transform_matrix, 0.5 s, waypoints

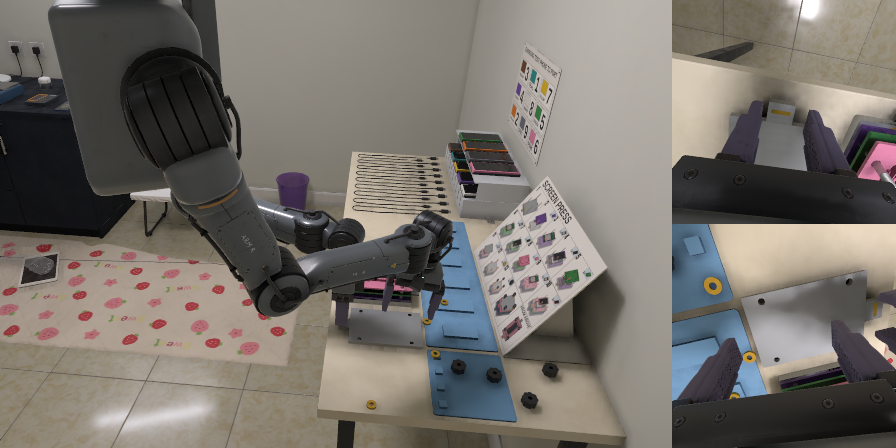R 486 -100 89, -12 4 -99, -90 42 12, 94. L 361 -18 41, -1 0 -100, 42 91 0, 44. Base. Camera 9 -853 828, 31 80 -52, 94 -35 3
right matrix: -0.426 -0.897 -0.116 0.486 -0.905 0.423 0.045 -0.100 0.009 0.124 -0.992 0.089; gripper: 0.094
left matrix: -0.908 0.418 -0.006 0.361 0.418 0.909 0.000 -0.018 0.005 -0.003 -1.000 0.041; gripper: 0.044
base: 0.000 0.000 0.000

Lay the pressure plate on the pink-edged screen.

right matrix: -0.426 -0.897 -0.116 0.486 -0.905 0.423 0.046 -0.100 0.008 0.125 -0.992 0.089
left matrix: -0.908 0.418 -0.003 0.361 0.418 0.908 -0.006 -0.019 0.000 -0.007 -1.000 0.014
